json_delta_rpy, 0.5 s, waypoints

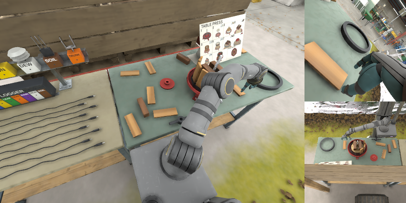R 273 -589 56, 0 0 -100, 1 -100 0, 35, tips 13 7 105, 12 72 106, 5 36 62. Base. Camera 7 133 638, 54 -20 -82, -34 -94 0

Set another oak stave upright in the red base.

{"arm": {"position": {"x": -1.2, "y": 1.5, "z": -12.3}, "rotation": {"roll": -0.1, "pitch": 0.0, "yaw": 0.0}, "grip": 0.49, "thumb": {"thumb_x": 0.0, "thumb_y": -3.0, "thumb_z": 0.0}, "index": {"index_x": 0.0, "index_y": 3.0, "index_z": 0.0}, "middle": {"middle_x": 0.0, "middle_y": 0.8, "middle_z": -0.7}}, "base": {"forward": 0.0, "left": -0.1, "turn_left": 0.0}}
